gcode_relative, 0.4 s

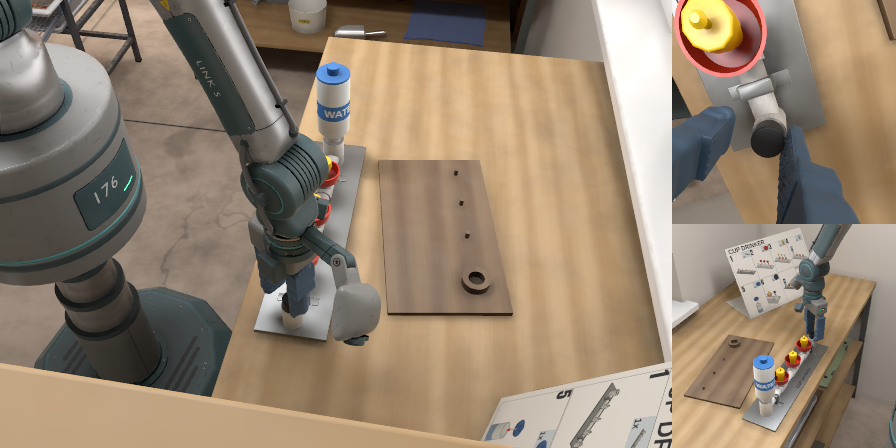R 547 -117 70, 1 0 -100, 91 -42 1, 40. Base. Camera 763 -561 795, -22 62 -75, 94 33 0

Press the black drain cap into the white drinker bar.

G91 G1 X-0.6 Y-0.2 Z51.9
